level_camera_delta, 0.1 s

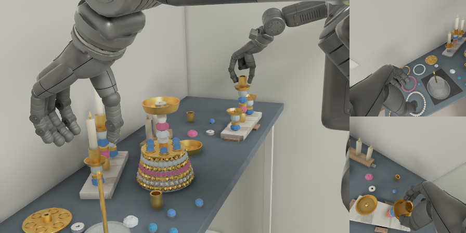R 220 340 1388, 1 100 0, -79 1 62, 36, tips 15 21 125, 24 72 125, 7 72 125, -10 41 63, -22 40 56. L -119 181 500, 8 98 18, 91 1 -41, 47, tips 15 -16 124, 21 -78 126, 4 -78 125, -12 -78 122, -27 -80 109. Base. Camera 518, -2 32 95, 100 5 0

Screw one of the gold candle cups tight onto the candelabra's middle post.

R500500501500466501501t500500500i500500500m500500500r500500502l500500501 L500500500500500500501t500500500i500500500m500500500r500500500l500500500 B500500500
